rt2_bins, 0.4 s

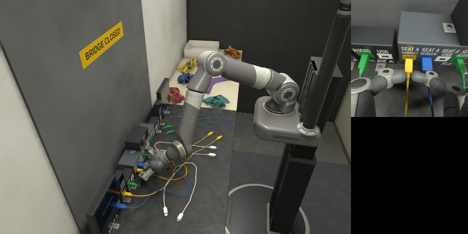R 671 344 49, 73 0 -68, 2 -100 3, 8, tips 0 -18 160, 30 126 155, 0 13 161, -30 126 155. Camera 225 1206 1047, 24 -78 -58, -96 -27 -3

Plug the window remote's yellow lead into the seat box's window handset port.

0 137 129 128 128 128 128 255 128 128 128 128 128 128 128 128 128 128 128 128
